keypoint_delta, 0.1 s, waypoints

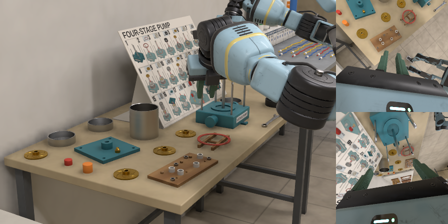R 213 353 1965, -30 83 -46, 82 -2 -57, 110. L 98 354 1289, -6 83 55, 99 -2 14, 22. Base. Camera 638, 0 30 95, 100 0 0

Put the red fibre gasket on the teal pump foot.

R503517500496497500496501500 L502519500498499500498498500 B500500500
